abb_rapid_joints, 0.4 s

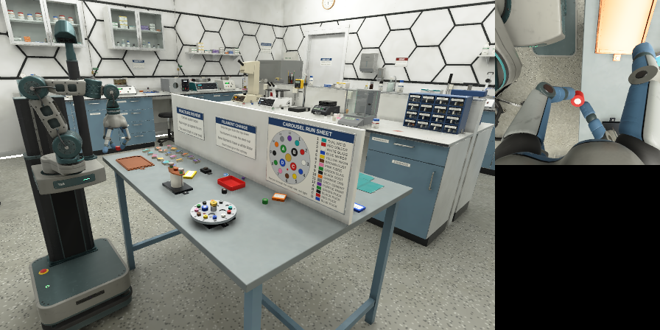R joints -13 -63 -25 127 -1 79 31, 270 239 1018, 0 0 -100, 70 72 -1, 20, tips 0 -19 157, 117 0 144, 0 19 157, -117 0 144. Torso joints 539. Base. Camera 1726 -164 1407, -72 61 -33, 65 76 2
MoveAbsJ [-12.9,-63.2,-25.1,126.9,-0.8,78.5,31.0], vmax, fine, tool0;
g_MoveTo 19.7;
Set_thumb [0.0,-19.2,156.9];
Set_index [116.9,0.0,143.7];
Set_middle [0.0,19.5,156.7];
Set_ring [-117.0,0.0,144.4];
Set_torso [538.7];
Set_base [0.0,0.0,0.0];

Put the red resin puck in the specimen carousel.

MoveAbsJ [-12.9,-63.2,-25.1,126.9,-1.0,78.5,31.1], vmax, fine, tool0;
g_MoveTo 4.7;
Set_thumb [0.0,-12.9,153.8];
Set_index [116.3,0.0,144.1];
Set_middle [0.0,8.0,151.1];
Set_ring [-116.9,0.0,144.4];
Set_base [97.3,-0.6,-0.7];
